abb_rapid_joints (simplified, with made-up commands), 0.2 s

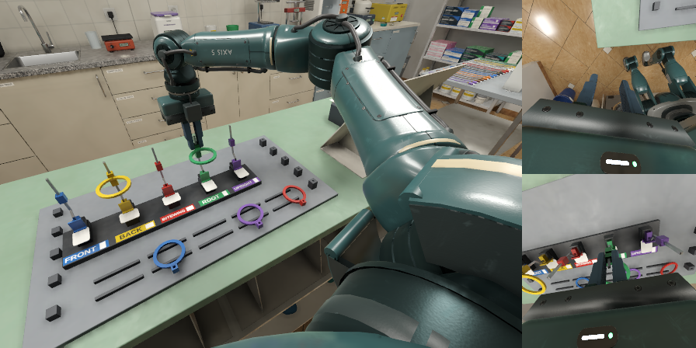R joints 109 38 -112 72 -72 86 40, 561 -273 155, -1 0 -100, -17 -98 0, 11. L joints 119 66 -93 118 112 -105 25, 360 280 249, 0 0 -100, -50 -87 0, 40. Torso joints 367. Base. Head -43 40. Camera 91 -58 465, 56 -52 -64, -68 -73 0
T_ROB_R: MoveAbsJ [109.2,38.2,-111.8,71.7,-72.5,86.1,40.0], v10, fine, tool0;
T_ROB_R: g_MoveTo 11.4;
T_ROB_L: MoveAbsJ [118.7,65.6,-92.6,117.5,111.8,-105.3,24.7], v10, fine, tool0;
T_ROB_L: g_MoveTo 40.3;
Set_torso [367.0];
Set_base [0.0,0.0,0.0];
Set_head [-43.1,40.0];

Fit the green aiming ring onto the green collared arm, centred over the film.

T_ROB_R: MoveAbsJ [108.7,38.4,-111.9,72.1,-72.8,85.5,40.2], v30, fine, tool0;
T_ROB_R: g_MoveTo 0.1;
Set_base [0.0,-0.1,0.0];
Set_head [-42.9,40.0];
